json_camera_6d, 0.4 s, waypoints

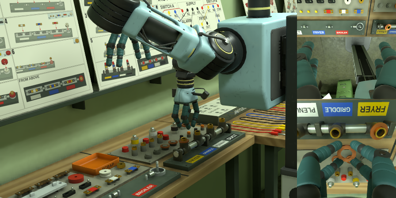R 133 87 1747, 4 97 23, -60 21 -77, 13, tips 18 -15 130, 19 14 131, -19 15 130, -19 -14 131. L -55 -116 1414, 6 97 23, 60 -22 77, 112, tips 19 66 131, 19 -66 131, -19 -66 131, -19 66 131. Base. Camera 597, -5 -97 -23
{"right": {"position": [0.133, 0.087, 1.747], "rotation": [0.801, 0.111, -0.588, -0.597, 0.209, -0.774], "gripper": 0.013, "thumb": [0.018, -0.015, 0.130], "index": [0.019, 0.014, 0.131], "middle": [-0.019, 0.015, 0.130], "ring": [-0.019, -0.014, 0.131]}, "left": {"position": [-0.055, -0.116, 1.414], "rotation": [-0.796, -0.094, 0.598, 0.603, -0.216, 0.768], "gripper": 0.112, "thumb": [0.019, 0.066, 0.131], "index": [0.019, -0.066, 0.131], "middle": [-0.019, -0.066, 0.131], "ring": [-0.019, 0.066, 0.131]}, "base": [0.000, 0.000, 0.000]}

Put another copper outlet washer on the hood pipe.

{"right": {"position": [0.172, 0.095, 1.749], "rotation": [0.794, 0.101, -0.599, -0.606, 0.212, -0.767], "gripper": 0.001, "thumb": [0.019, -0.012, 0.130], "index": [0.019, 0.008, 0.128], "middle": [-0.019, 0.011, 0.129], "ring": [-0.019, -0.007, 0.128]}, "left": {"position": [-0.055, -0.116, 1.414], "rotation": [-0.796, -0.096, 0.598, 0.603, -0.215, 0.768], "gripper": 0.112, "thumb": [0.019, 0.066, 0.131], "index": [0.019, -0.066, 0.131], "middle": [-0.019, -0.066, 0.131], "ring": [-0.019, 0.066, 0.131]}, "base": [0.000, 0.000, 0.000]}
